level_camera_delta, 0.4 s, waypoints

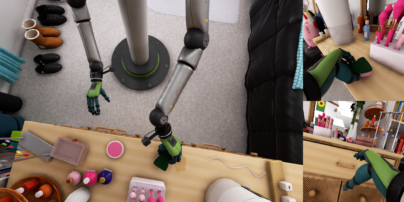R -258 1004 150, 28 62 -73, -31 -66 -68, 96, tips 15 -12 123, 21 106 124, 4 106 126, -13 107 121, -28 104 102. L 69 861 -99, -19 86 -47, -80 15 58, 41, tips 16 -17 125, 21 -74 126, 4 -73 125, -13 -68 122, -28 -69 110. Camera 1132, 0 98 18, 100 0 0

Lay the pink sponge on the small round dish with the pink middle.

R500500500t500500500m500500500r499501500 L488498501500500500495t500497499i500502500m500502500r500500500l500501500
